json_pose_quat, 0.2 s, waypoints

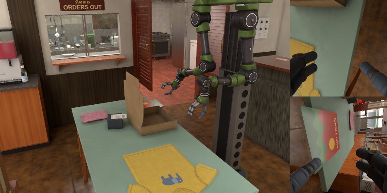R 280 -437 117, 93 -4 -36, 36 -1 93, 58, tips 0 -38 145, 12 37 146, -12 37 146. L 389 189 144, 50 0 -87, -87 0 -50, 73, tips 0 46 145, 12 -44 147, -12 -44 147. Base. Camera 1280 1350 805, -39 -86 -34, -91 42 -2
{"right": {"position": [0.280, -0.437, 0.117], "rotation": [0.408, 0.594, 0.572, 0.391], "gripper": 0.058, "thumb": [0.000, -0.038, 0.145], "index": [0.012, 0.037, 0.146], "middle": [-0.012, 0.037, 0.146]}, "left": {"position": [0.389, 0.189, 0.144], "rotation": [0.181, -0.683, 0.683, -0.184], "gripper": 0.073, "thumb": [0.000, 0.046, 0.145], "index": [0.012, -0.044, 0.147], "middle": [-0.012, -0.044, 0.147]}, "base": [0.000, 0.000, 0.000]}

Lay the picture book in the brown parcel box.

{"right": {"position": [0.277, -0.435, 0.085], "rotation": [0.425, 0.582, 0.561, 0.407], "gripper": 0.059, "thumb": [0.000, -0.038, 0.146], "index": [0.012, 0.038, 0.146]}, "left": {"position": [0.390, 0.188, 0.144]}}
